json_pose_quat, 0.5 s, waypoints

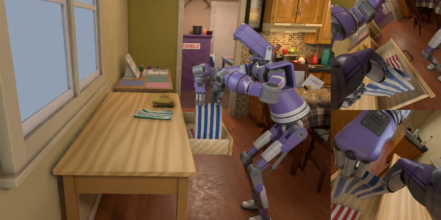R 520 174 973, 0 0 -100, 2 100 0, 1, tips 16 42 122, 20 57 125, 4 58 125, -13 53 122. L 413 172 973, 0 0 -100, -6 100 0, 1, tips 17 -44 121, 21 -60 125, 4 -61 125, -13 -58 121. Base. Camera 746 1838 1450, 0 -95 -30, -100 -1 2
{"right": {"position": [0.520, 0.174, 0.973], "rotation": [0.002, -0.008, -1.000, 0.000], "gripper": 0.001, "thumb": [0.016, 0.042, 0.122], "index": [0.020, 0.057, 0.125], "middle": [0.004, 0.058, 0.125], "ring": [-0.013, 0.053, 0.122]}, "left": {"position": [0.413, 0.172, 0.973], "rotation": [0.001, -0.028, 1.000, 0.000], "gripper": 0.001, "thumb": [0.017, -0.044, 0.121], "index": [0.021, -0.060, 0.125], "middle": [0.004, -0.061, 0.125], "ring": [-0.013, -0.058, 0.121]}, "base": [0.000, 0.000, 0.000]}

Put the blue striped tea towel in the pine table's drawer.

{"right": {"position": [0.525, 0.007, 0.887], "rotation": [0.000, -0.005, -0.997, -0.082], "gripper": 0.000, "thumb": [0.016, 0.053, 0.118], "index": [0.020, 0.048, 0.122], "middle": [0.004, 0.054, 0.123], "ring": [-0.013, 0.054, 0.122]}, "left": {"position": [0.417, 0.004, 0.887], "rotation": [-0.002, -0.029, 0.996, 0.083], "gripper": 0.000, "thumb": [0.017, -0.051, 0.118], "index": [0.021, -0.053, 0.122], "middle": [0.004, -0.059, 0.124], "ring": [-0.013, -0.058, 0.122]}}
